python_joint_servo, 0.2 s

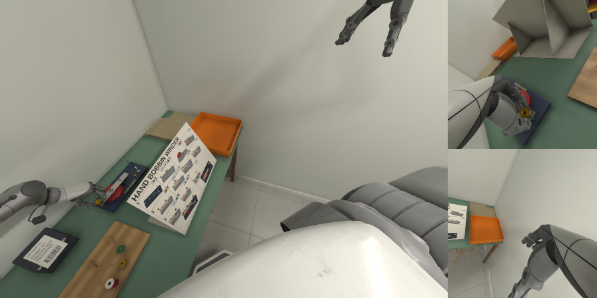R joints -28 91 75 112 101 -98 20, 384 -583 615, 0 0 -100, 100 0 0, 104, tips 9 -10 133, 25 112 135, 7 113 135, -11 113 131. L joints 40 63 -56 86 103 -46 -55, 618 362 65, 1 0 -100, -37 93 0, 21, tips 15 -31 135, 25 -69 136, 6 -67 135, -11 -47 61. Torso joints 840. Base. Camera 124 -36 736, 59 -29 -76, -45 -90 0
right.servo_j([-0.482, 1.594, 1.310, 1.962, 1.760, -1.712, 0.348])
right.gripper.move(0.104)
right.move_thumb(0.009, -0.010, 0.133)
right.move_index(0.025, 0.112, 0.135)
right.move_middle(0.007, 0.113, 0.135)
right.move_ring(-0.011, 0.113, 0.131)
left.servo_j([0.692, 1.092, -0.984, 1.503, 1.800, -0.810, -0.958])
left.gripper.move(0.021)
left.move_thumb(0.015, -0.031, 0.135)
left.move_index(0.025, -0.069, 0.136)
left.move_middle(0.006, -0.067, 0.135)
left.move_ring(-0.011, -0.047, 0.061)
torso.move(0.840)
base.move(0.000, 0.000, 0.000)

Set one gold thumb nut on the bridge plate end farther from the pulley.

right.servo_j([-0.481, 1.593, 1.311, 1.963, 1.761, -1.714, 0.348])
left.servo_j([0.723, 1.043, -0.950, 1.402, 1.888, -0.979, -1.192])
left.gripper.move(0.005)
left.move_thumb(0.016, -0.040, 0.132)
left.move_index(0.025, -0.062, 0.134)
left.move_middle(0.007, -0.064, 0.134)
left.move_ring(-0.011, -0.044, 0.069)
